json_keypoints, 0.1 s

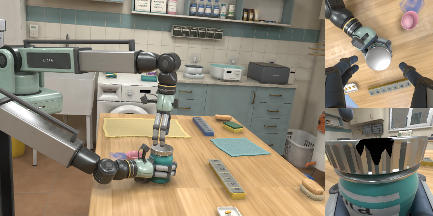R 660 349 45, 35 93 -10, 94 -35 0, 29, tips 0 -26 142, 12 20 142, -12 20 142. L 645 312 157, 0 0 -100, -40 92 0, 93, tips 0 55 145, 12 -55 147, -12 -55 147. Camera 1208 -517 522, -55 79 -26, 81 59 8
{"right": {"points": [617.9, 236.8, 57.8, 636.8, 357.1, 45.3, 682.4, 340.1, 45.4], "thumb": [0.0, -25.5, 142.5], "index": [11.5, 20.4, 141.6], "middle": [-11.5, 20.2, 141.9]}, "left": {"points": [644.9, 312.3, 277.4, 622.1, 363.9, 157.4, 666.9, 260.1, 157.5], "thumb": [0.0, 55.4, 145.4], "index": [11.5, -54.8, 146.8], "middle": [-11.5, -54.6, 146.7]}}

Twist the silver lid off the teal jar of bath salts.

{"right": {"points": [618.1, 237.1, 57.7, 644.3, 354.7, 45.1, 675.3, 343.1, 45.1], "thumb": [0.0, 12.3, 122.4], "index": [11.5, 0.8, 137.1], "middle": [-11.5, -0.7, 135.9]}, "left": {"points": [647.7, 310.4, 253.3, 627.3, 356.5, 133.3, 667.5, 263.7, 133.4], "thumb": [0.0, 45.4, 145.4], "index": [11.5, -46.5, 146.8], "middle": [-11.5, -46.8, 146.7]}}
